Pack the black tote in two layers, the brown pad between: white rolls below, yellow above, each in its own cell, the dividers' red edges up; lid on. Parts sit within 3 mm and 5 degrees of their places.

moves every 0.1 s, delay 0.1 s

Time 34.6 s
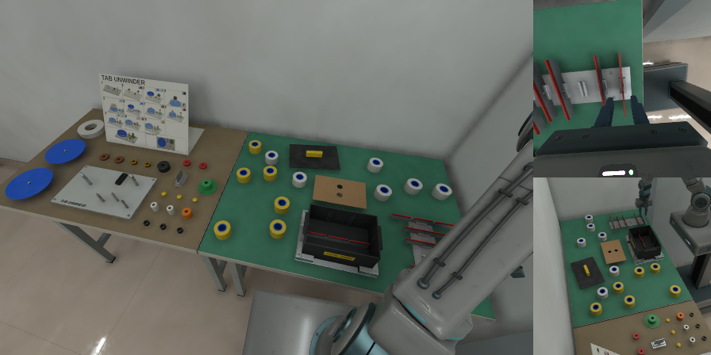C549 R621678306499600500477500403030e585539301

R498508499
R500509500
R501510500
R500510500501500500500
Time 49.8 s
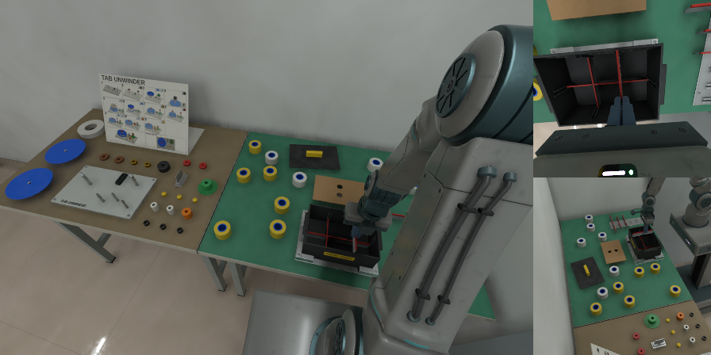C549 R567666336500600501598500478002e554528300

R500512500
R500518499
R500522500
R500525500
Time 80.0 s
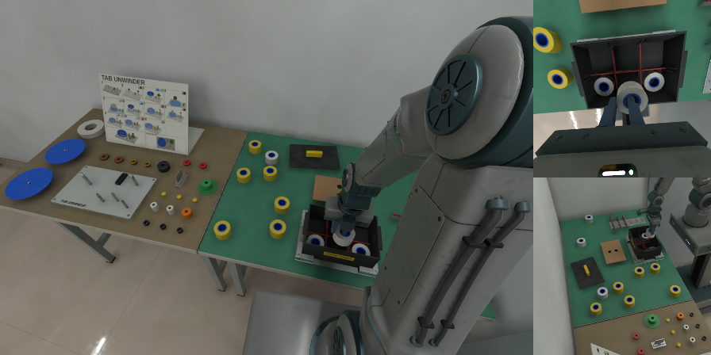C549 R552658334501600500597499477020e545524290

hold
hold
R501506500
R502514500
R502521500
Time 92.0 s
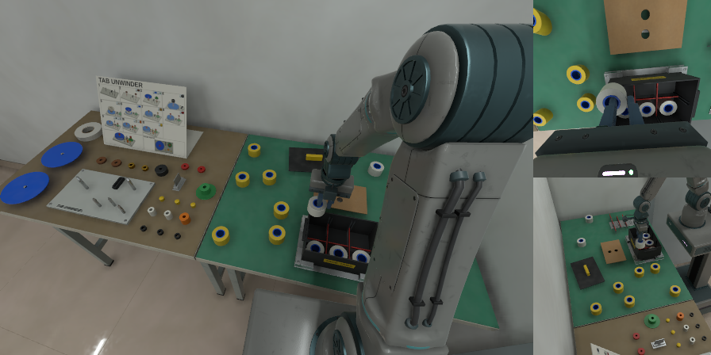C549 R545655353500600500597500477019e543527300

R506507486
R503508493
R502506498
R501502499
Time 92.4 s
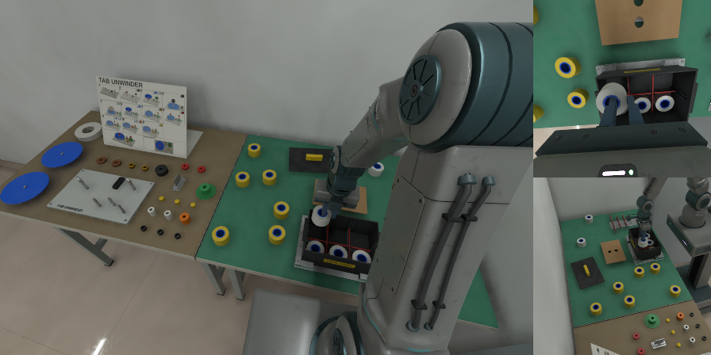C549 R547658348500600500597500477019e544527298

hold
hold
hold
R500506500
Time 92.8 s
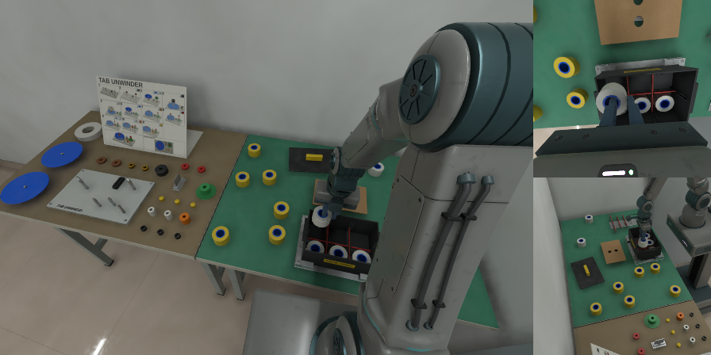C549 R547658348500600500597500477019e544527299

R500514500
R500521500
R500525500
R500528500
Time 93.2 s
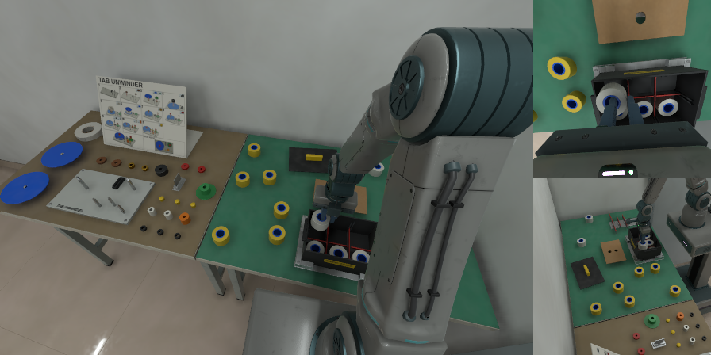C549 R547665348500600500597500477019e544529303

R500528500
R500526500
R500522500
R500517500
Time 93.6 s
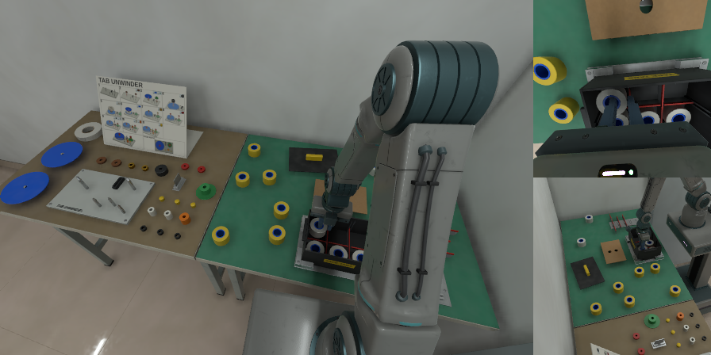C549 R547677348500600500597500477019e545536314

R500514500
R500510499
R500506500
hold
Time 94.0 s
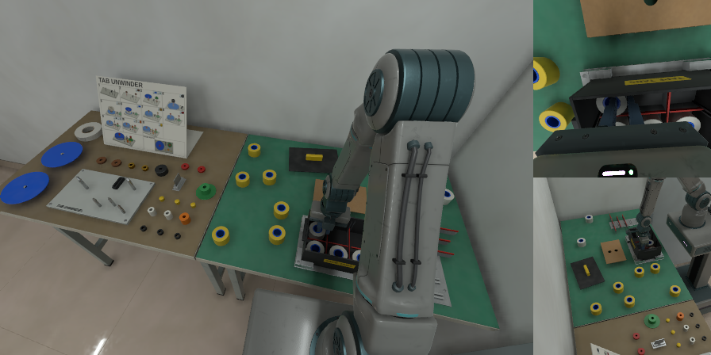C549 R547682348500600500597500477019e545540320

R500501500
hold
hold
hold
R500500500
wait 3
R500500500500500500510
R500501500500500500503
R500502500
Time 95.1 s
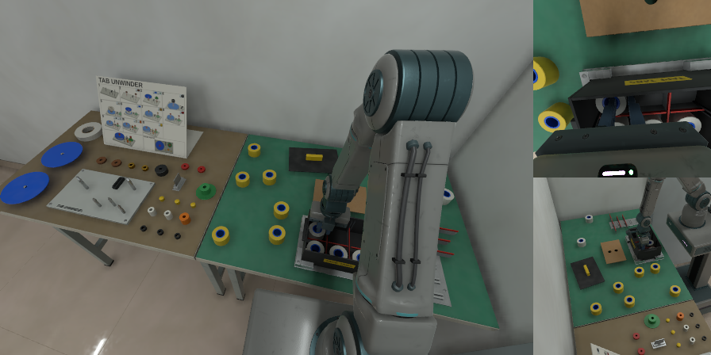C549 R547683348500600500597500477029e545540321

R500502500
hold
R500501500
R500500500
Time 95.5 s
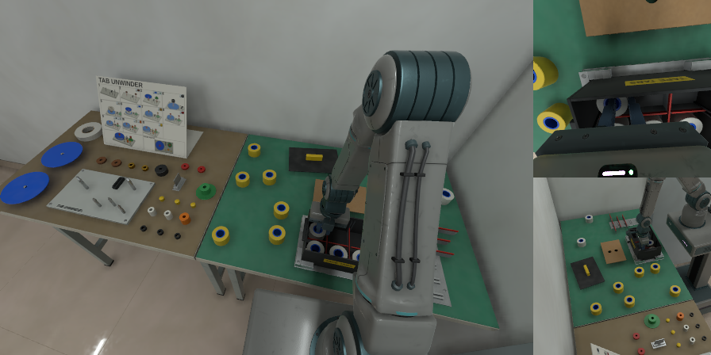C549 R547683348500600500597500477022e545541321

R500495500
R500488500500500501505
R501481500
R502474500
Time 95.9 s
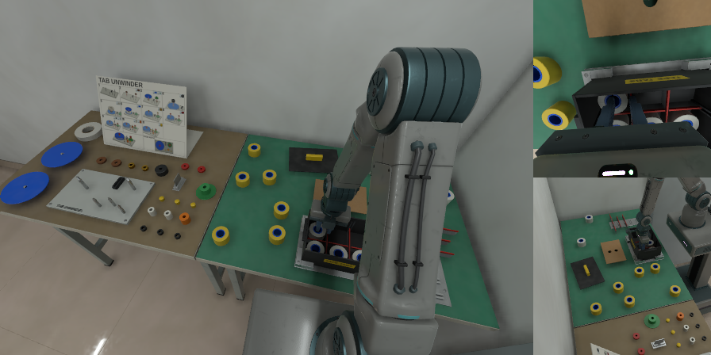C549 R547680348499600500597501477027e546539319

R504465501
R509456503
R518449506
R529452510
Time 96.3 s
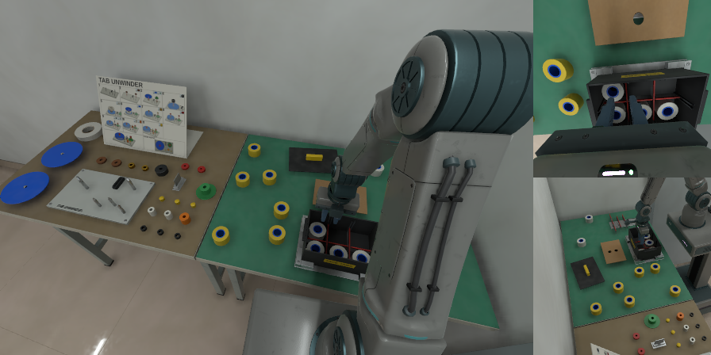C549 R550663349499600500597501477027e546531306

R543464515
R553481519
R558498520
R559509520500499499500
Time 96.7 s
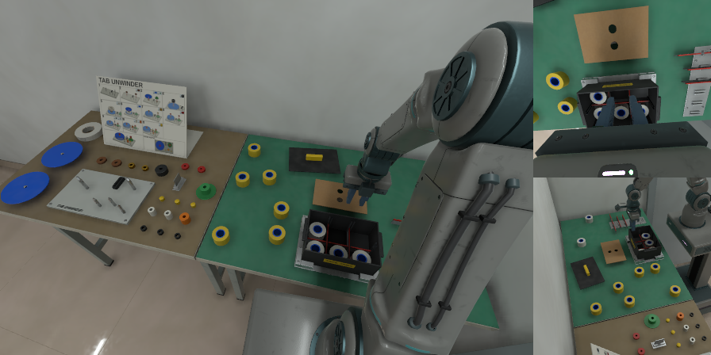C549 R569650355499600500597501477027e551527297

R559514520
R559515520
R560515521
R559514521
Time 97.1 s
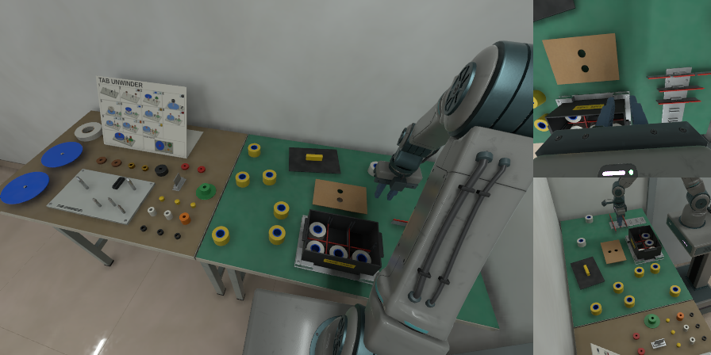C549 R595656364499600500598501478027e564534308

R559514520
R558514520
R558515520
R558515520
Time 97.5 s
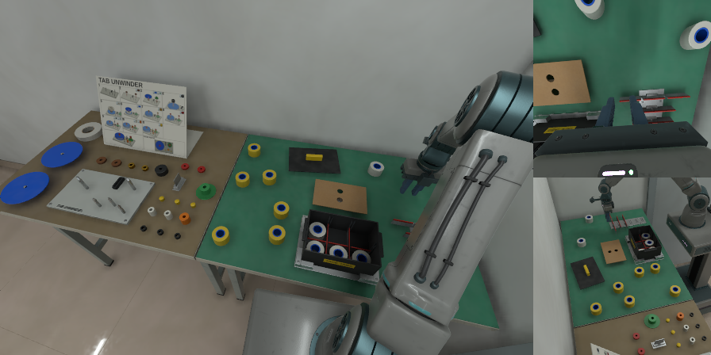C549 R621662373499600500598501478027e578547317

R558515520
R556514520
R552514518
R546514516
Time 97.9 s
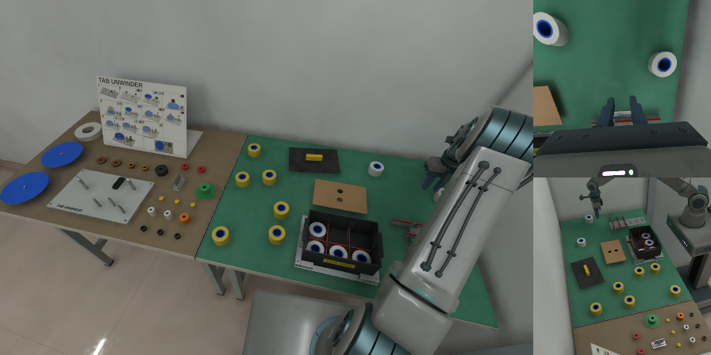C549 R645668381499600500598501478027e593564324

R539515514
R532515512
R524514509
R517513506
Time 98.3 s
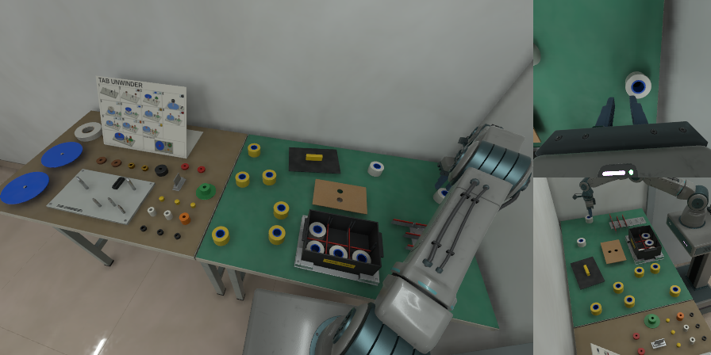C549 R661675387499600500598501478027e603584327

R509511503
R504508501
R501504501
hold
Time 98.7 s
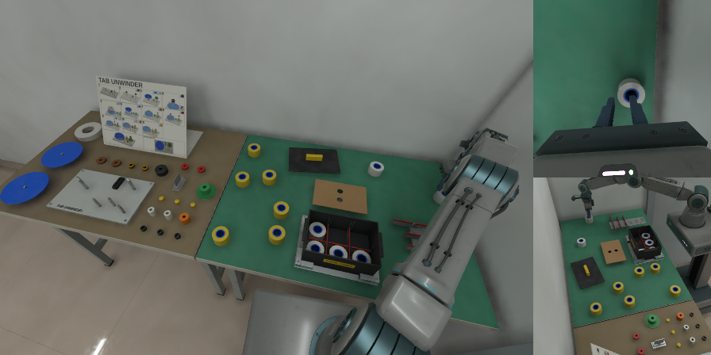C549 R665679388500600500598500478027e606594328

hold
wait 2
R500503500500501500500
R501507500
R501509500
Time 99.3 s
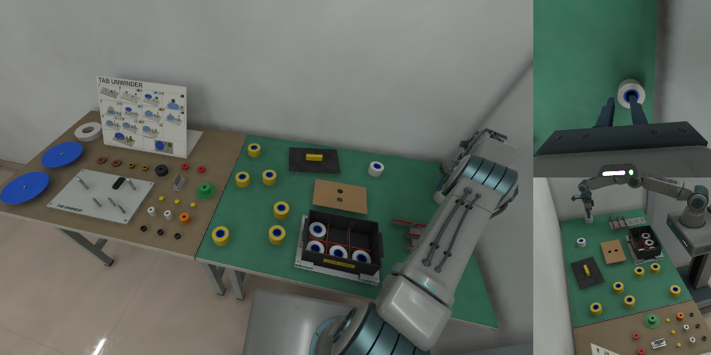C549 R665679388500600500597500478027e606595328

R500509499
R499508499
R500507500
R500504501
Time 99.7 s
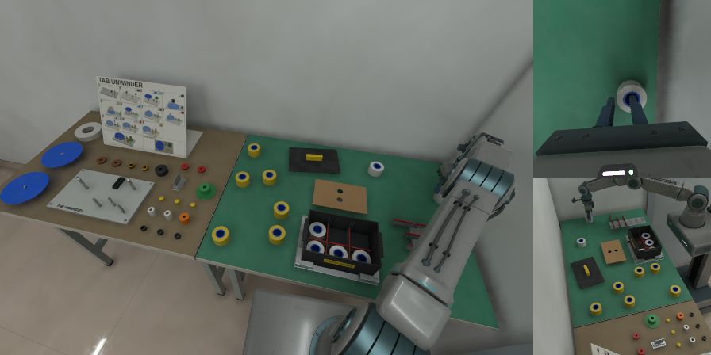C549 R665683388500600500597500477027e607597329

R500502500
R500500500500500500497
R500500500
R500500500500500500496
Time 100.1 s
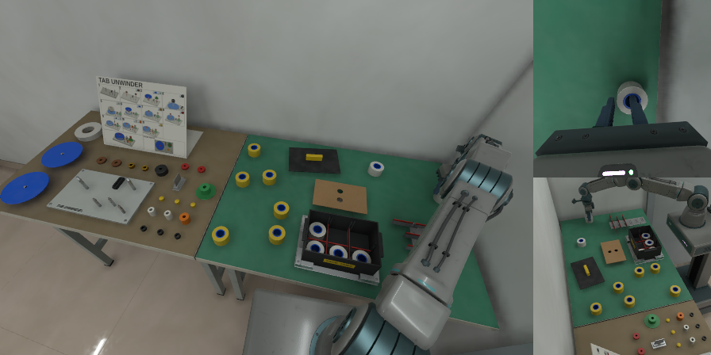C549 R665684388500600500597500477027e607598329

hold
hold
hold
R500500500500500500497
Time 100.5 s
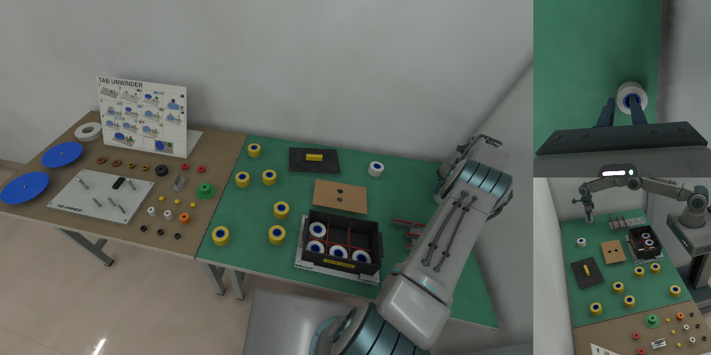C549 R665684388500600500597500477023e607598329

hold
R500500500500500500497
hold
hold
R500500500500500500496
R500500500500500500509
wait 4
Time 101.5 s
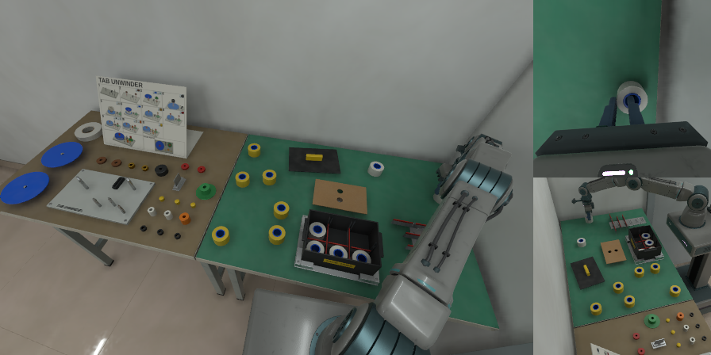C549 R665684388500600500597500477019e607598329

R500491499
R499480499
R496468498
R489463495
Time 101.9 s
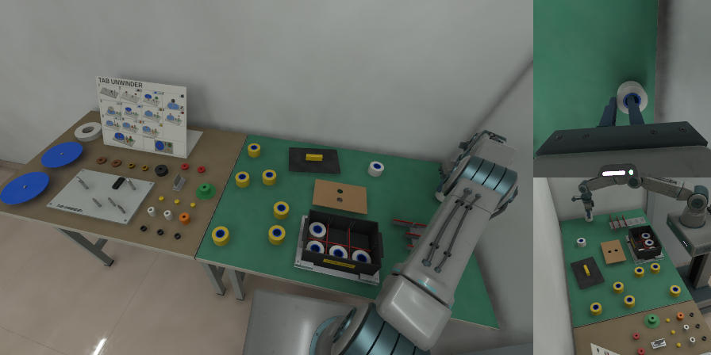C549 R665679388500600500597500477019e606595328

R474467488
R459474480
R450481476
R447486473
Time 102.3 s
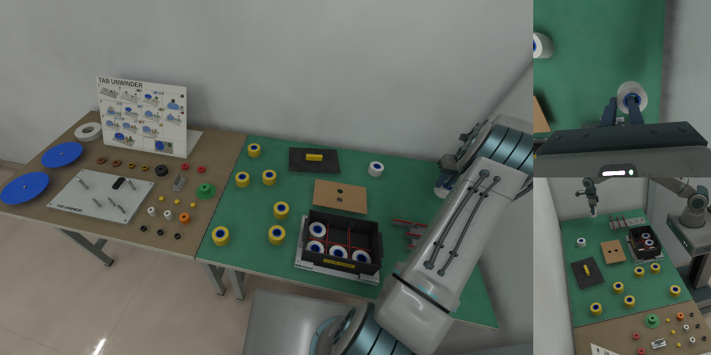C549 R652666382500600501597500477019e599573325

R446489473
R445490472
R445491473
R445491473
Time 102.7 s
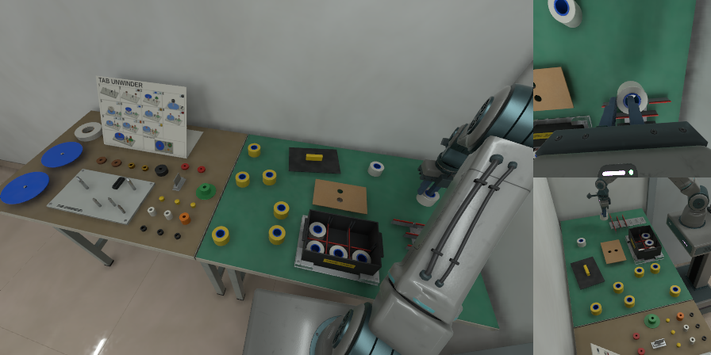C549 R628661370500600501597500477019e586551317

R445491473
R445491473
R446491473
R448491473
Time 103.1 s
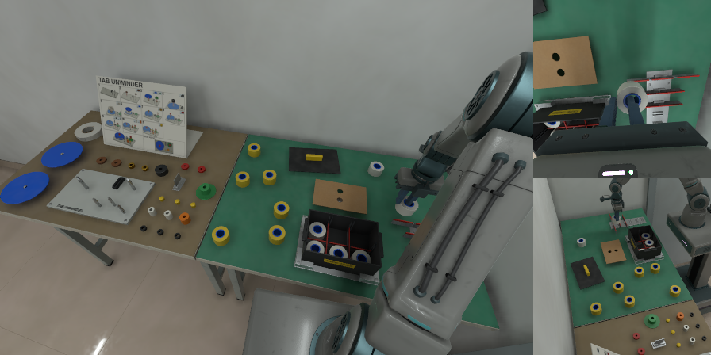C549 R605658358500600501597500477019e572537308

R451493475
R455495478
R462497482
R467500484
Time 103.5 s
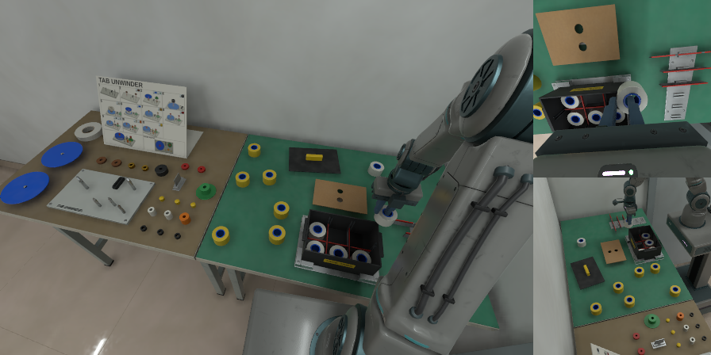C549 R584655348500600500597500477019e560529299

R474503487
R480506490
R487507494500500500500
R494507497
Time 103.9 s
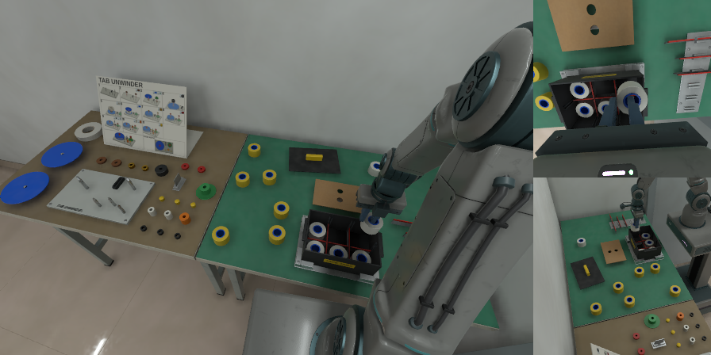C549 R574657342500600500597500477019e555526295

R498505498
hold
hold
hold
hold
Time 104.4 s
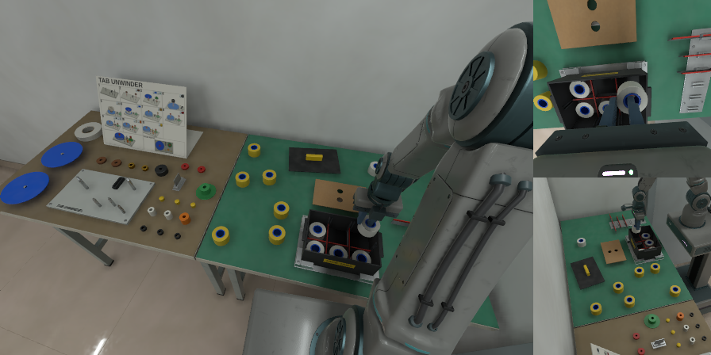C549 R573659342500600500597500477019e555527296

R500506501
R500514501
R501521500
R501525500
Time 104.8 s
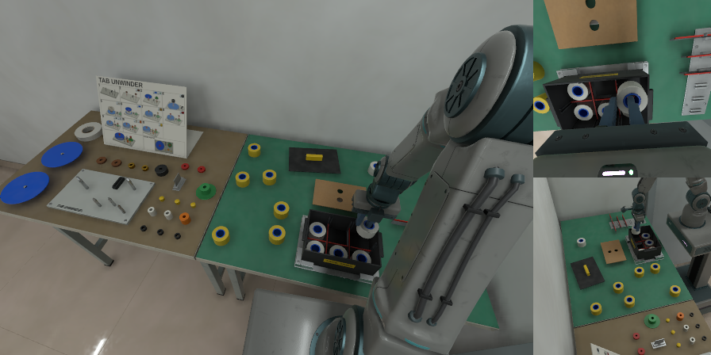C549 R573663342500600500597500477019e556528299

R500527499
R500527500
R500525500
R500522500
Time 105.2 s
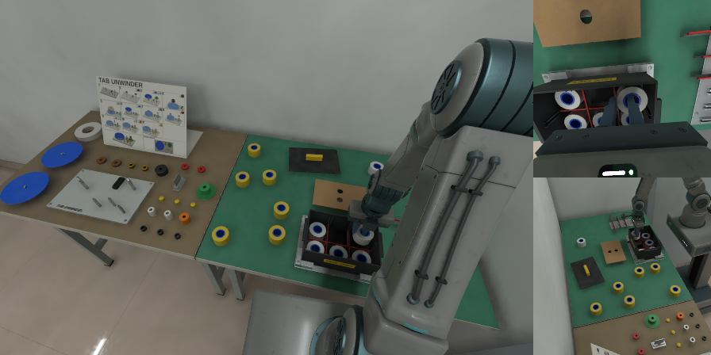C549 R573674342500600500597500477019e560534309

R500517500
R500513500
R500509499
R500506500
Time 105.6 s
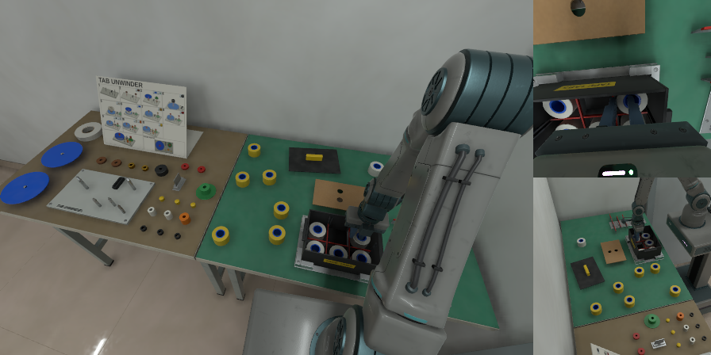C549 R573681342500600500597500477019e562539315

R500503500
hold
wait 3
R500502500500500500510
R500502500500500500503
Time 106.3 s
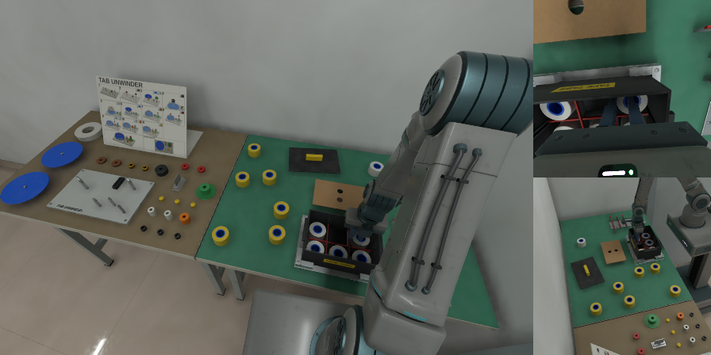C549 R573682342500600500597500477019e563540317

R501502500
R501501500
hold
hold
R500496500
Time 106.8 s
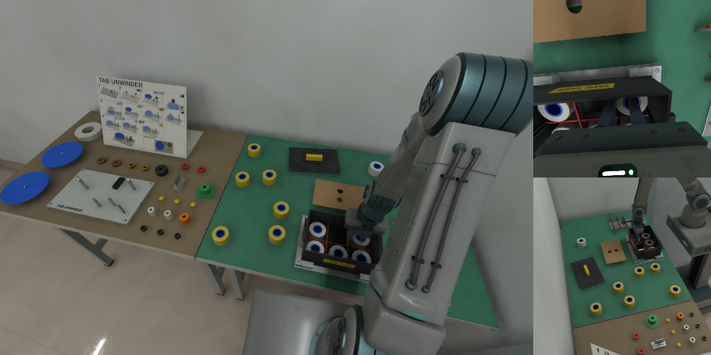C549 R573683342500600500597500477022e563541317

R500490500500500500505
R500484500
R500478500
R501469503
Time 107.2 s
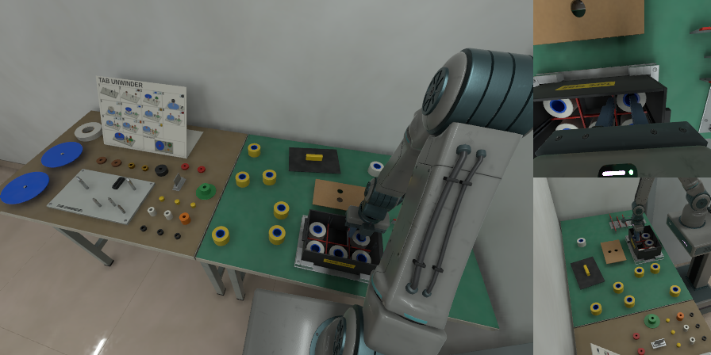C549 R573679342500600500597500477027e562538314

R502460506
R506453513
R510451522
R516462535499500500500
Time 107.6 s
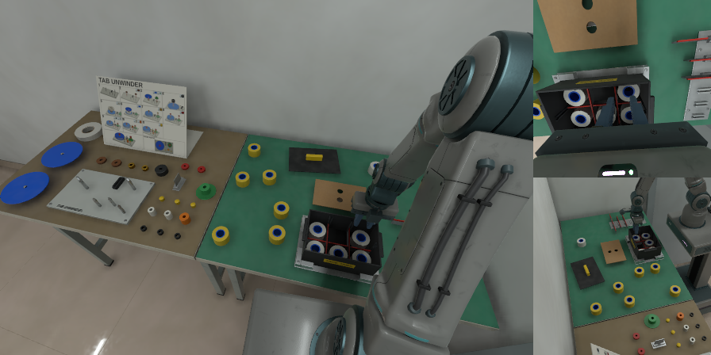C549 R574663345500600501597500477027e557530302

R521478546
R524497553
R525510554
R525517553
